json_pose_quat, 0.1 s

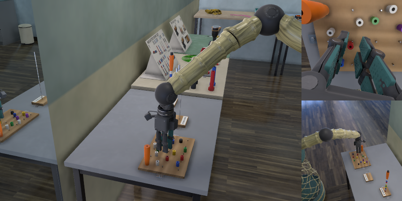R 802 94 70, 0 0 -100, 0 -100 0, 22. Camera 319 961 744, 48 -76 -43, -84 -54 1
{"arm": {"position": [0.802, 0.094, 0.070], "rotation": [0.001, -1.000, 0.000, 0.001], "gripper": 0.022}}

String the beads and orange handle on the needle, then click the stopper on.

{"arm": {"position": [0.801, 0.094, 0.061]}}
